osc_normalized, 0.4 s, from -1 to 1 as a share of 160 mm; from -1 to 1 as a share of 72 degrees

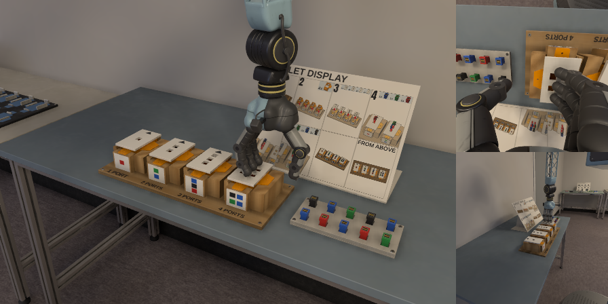R 578 -299 106, 2 -7 -100, -23 97 -8, 82, tips 0 -53 176, 30 52 178, 0 52 178, -30 52 178. Camera -120 -791 577, 66 60 -46, 68 -74 1

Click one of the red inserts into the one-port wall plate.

[0.000, 0.003, 0.209, 0.000, 0.000, 0.000, -0.07, 0.000, 0.000, 0.000, 0.000, 0.000, 0.000, 0.000, -0.006, 0.000, 0.000, -0.008, -0.001]
